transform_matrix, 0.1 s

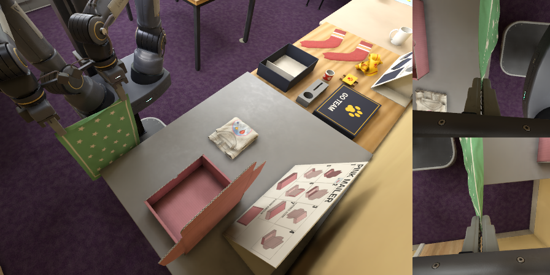R 329 -305 298, 11 -2 -99, 99 0 11, 2. L 330 -97 297, 11 2 -99, -99 1 -11, 2. Base. Camera 889 -253 832, -39 39 -83, 69 73 2
right matrix: 0.002 0.993 0.115 0.329 1.000 0.000 -0.019 -0.305 -0.018 0.115 -0.993 0.298; gripper: 0.002
left matrix: -0.007 -0.994 0.113 0.330 -1.000 0.009 0.016 -0.097 -0.017 -0.113 -0.993 0.297; gripper: 0.002
base: 0.000 0.000 0.000

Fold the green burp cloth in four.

right matrix: 0.007 0.995 0.103 0.351 1.000 -0.005 -0.019 -0.305 -0.018 0.104 -0.994 0.297; gripper: 0.000
left matrix: -0.008 -0.994 0.106 0.352 -1.000 0.009 0.017 -0.098 -0.018 -0.106 -0.994 0.297; gripper: 0.001
